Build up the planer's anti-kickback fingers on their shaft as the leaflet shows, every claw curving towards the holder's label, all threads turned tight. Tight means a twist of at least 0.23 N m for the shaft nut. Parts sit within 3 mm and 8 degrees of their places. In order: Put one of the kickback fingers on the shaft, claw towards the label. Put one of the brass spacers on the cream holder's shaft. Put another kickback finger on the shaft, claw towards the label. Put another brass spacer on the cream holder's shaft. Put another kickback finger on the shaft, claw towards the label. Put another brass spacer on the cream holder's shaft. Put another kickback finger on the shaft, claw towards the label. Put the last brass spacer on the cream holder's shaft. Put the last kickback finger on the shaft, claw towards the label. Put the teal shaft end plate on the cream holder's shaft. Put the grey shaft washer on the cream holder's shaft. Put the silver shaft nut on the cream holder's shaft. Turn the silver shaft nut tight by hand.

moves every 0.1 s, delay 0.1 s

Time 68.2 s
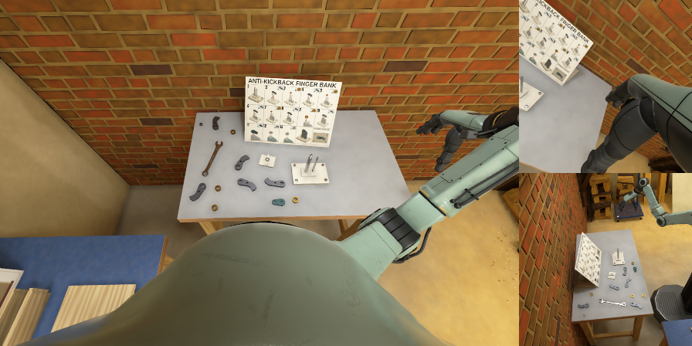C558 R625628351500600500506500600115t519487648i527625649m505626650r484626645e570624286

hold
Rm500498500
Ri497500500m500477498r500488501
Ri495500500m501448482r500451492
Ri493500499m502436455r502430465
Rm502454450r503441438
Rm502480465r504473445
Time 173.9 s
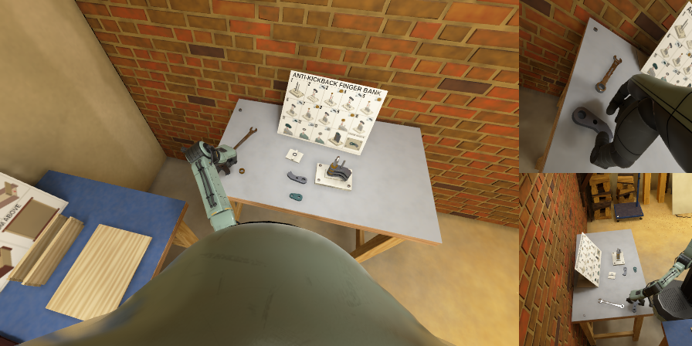C558 R459711391497600497556504582022t522527629i523582631m508552590r487548580e482655286

Rt501504499i501497498m500500499r500500499
Rt500501500i500500499m499500500r499500500
R500501500i500499500m499500500r499500500
R499506502500500499500t500502500i500498500m500500499r500500499
R499511504t501505499i501495499m501500496r501500496
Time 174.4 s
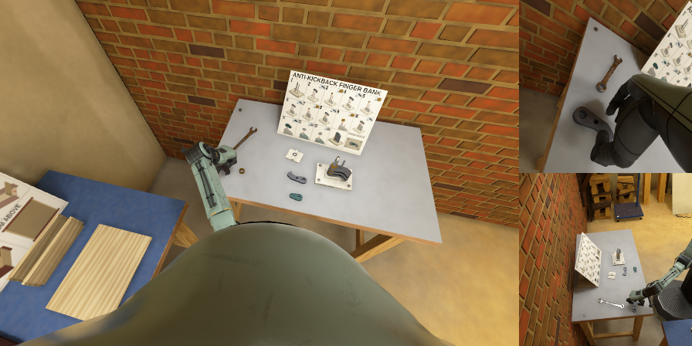C558 R459712391498600497556504582018t522529628i523581630m507552589r486548579e481655286

R499512504500499500500t500500501i500501500m500500501r501500500
R500512502t500500501m500500502r500500502
R500511500i499504501
R500509500
R500506500
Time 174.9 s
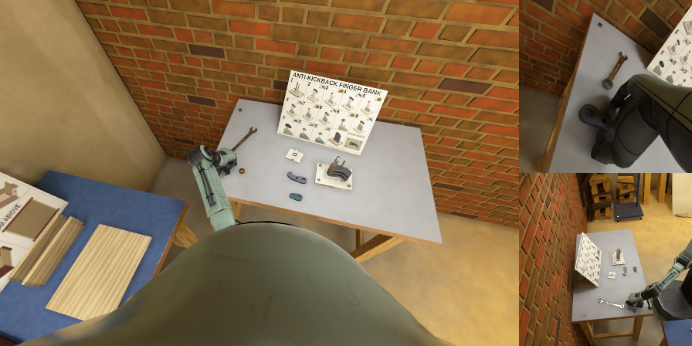C558 R459718392498600497556504583017t523531629i523582630m508552590r486548580e481654287

hold
hold
R500501500t500502500i500500502
Rt500505499i500497501
Rt500505500i501496501
Ri501496501
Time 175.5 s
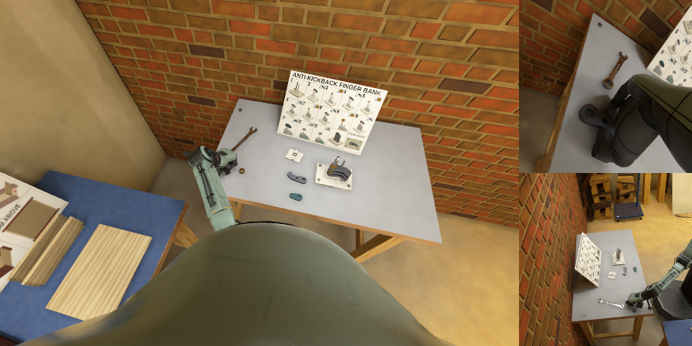C558 R459718393498600497556503583013t523534629i523580630m508552590r486548580e481654287

Rt500497500i501496501
Ri500496501
Ri500495500
Ri500495500
Ri499500500
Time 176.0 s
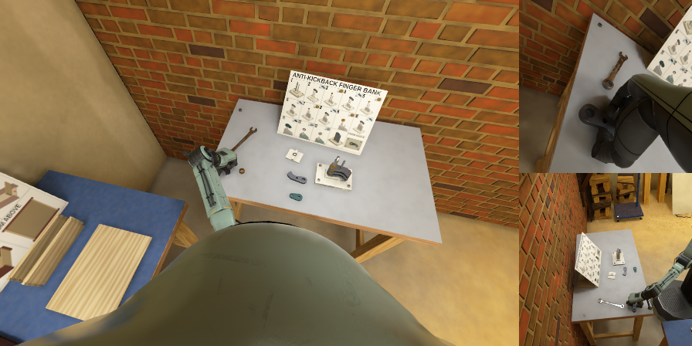C558 R459718393498600497556503583011t522532629i524573630m508552590r486548580e481654287

Rt500504499i500498499m500500499r500500499
Rt500510497i501493497m500500496r500500496
Rt501514495i502488494
Rt501513495i502488494m500500496r500500496
Rt502515494i503486493m500500496r500500497
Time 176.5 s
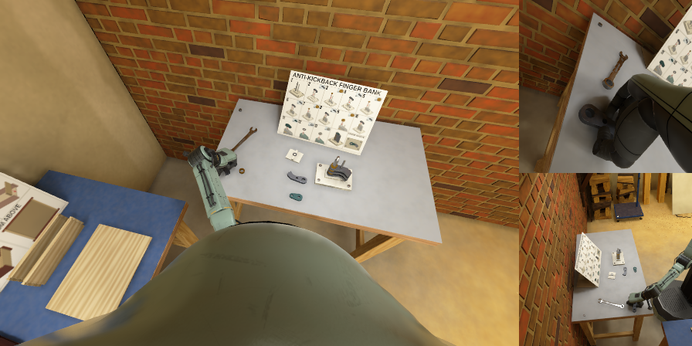C558 R459719392498600497556503583007t523536628i524572630m508553585r486548576e481654288

Rt501514494i503485493m500500496r500500497
Rm500500496r500501497
R499501500m500500496r500501497
R499497500
R500492500500500500500m500500497r500501497
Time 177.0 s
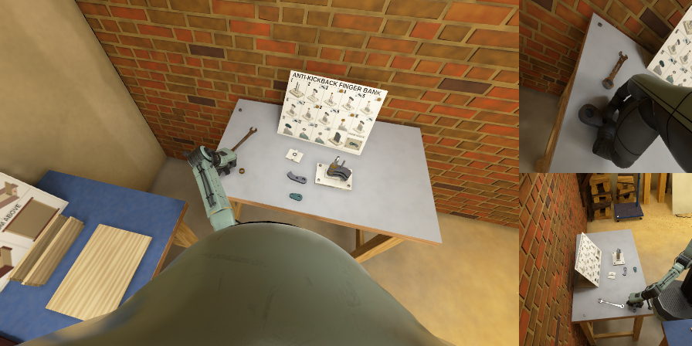C558 R459718392498600497556504583007t523536629i525572631m508553579r486549571e481654287

R504484500
R510478499500499500500m500501498r500501497
R522473497500498500500
R533471496500498500500
R541472496499498500500
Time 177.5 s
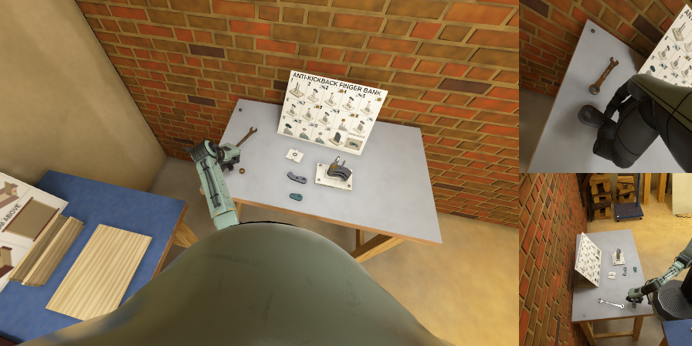C558 R466708391498600498554503584007t523536629i525572631m508554577r486551568e484656285

R545475496499497499500
R547477496500497499500
R547479495500497500500
R548480495499498500500
R549480496499498499500
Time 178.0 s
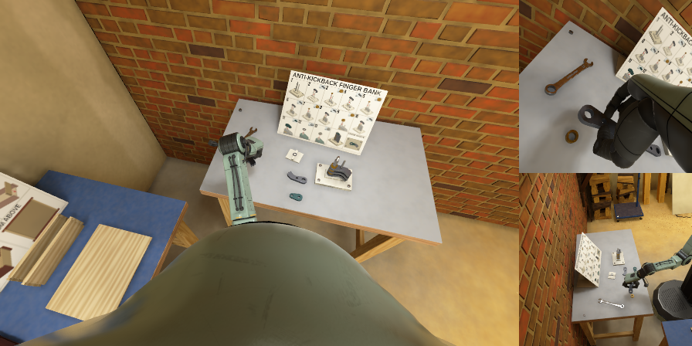C558 R493694388498600497549504587007t523536629i525572631m508554577r486551567e495659280

R548479496500497499500
R548480495500497500500
R548480495500498500500
R548480495500498499500
R548480495499498499500
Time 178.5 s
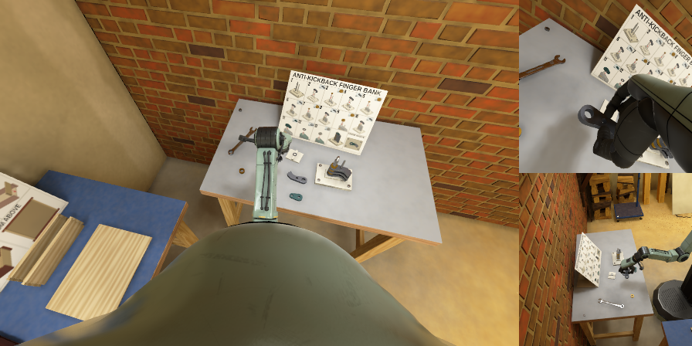C558 R520683386499600497545503589007t523536629i525572631m508554577r486551567e503659280

R548481495499498499500
R549482495500497500500
R549483495500497500500
R550485495500498499500
R550488495500498499500
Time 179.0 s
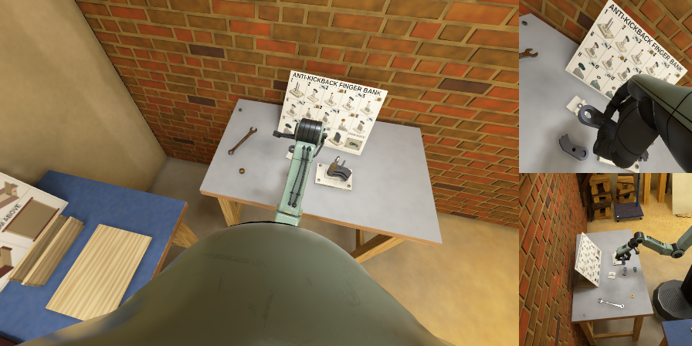C558 R544674383499600496541504591007t523536629i525572631m508554577r486551567e511657283

R551491495500498499500
R552493495500498499500
R552496495500497500500
R550500494500497500500
R546504494500498499500
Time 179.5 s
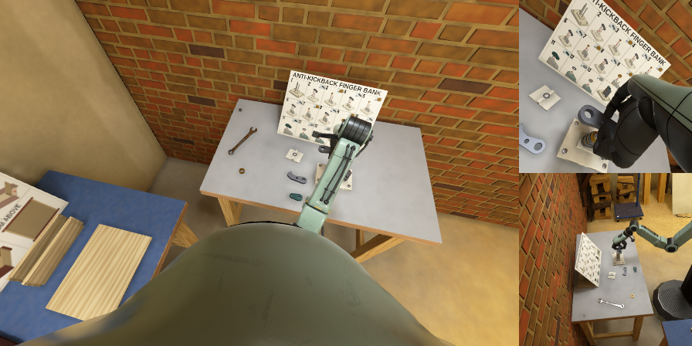C558 R575671380500600496535504593007t523536629i525572631m508554577r486551567e527651287

R538508496500498499500
R524511498
R512511499
R504506499
hold
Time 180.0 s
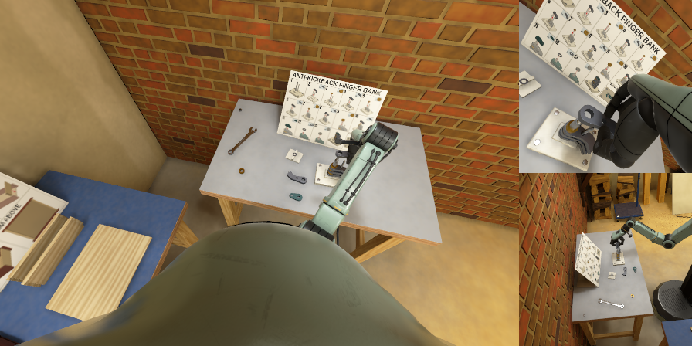C558 R588676378500600496534504594007t523536629i525572631m508554577r486551567e533649287

hold
R499500500
Rt502514494i502485491m500501499r500501500
R499500500
hold
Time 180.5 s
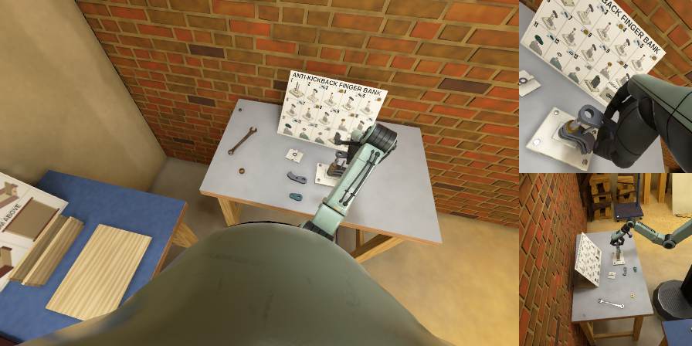C558 R588677378501600496534504594008t523536629i524572631m508554576r486551567e532650287

hold
hold
R500502499502498502500
R500505499503497503500
R500508499503498503500
R501510499502499502500
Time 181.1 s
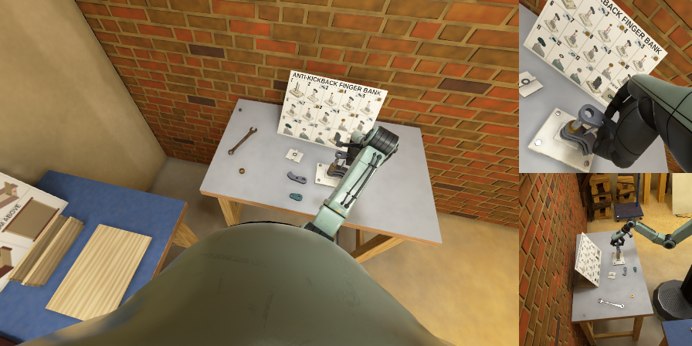C558 R587678378498600499531502595008t523536629i524572631m508555576r486552567e533650286

R501513500
R500514500
R499513500
R499511499
R499506499
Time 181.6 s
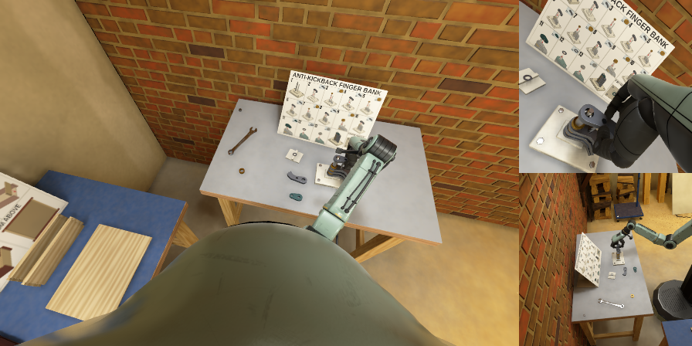C558 R588686378497600500530501595008t523536629i524572631m508555576r486552567e532651284

hold
R499500500
hold
hold
R500504499
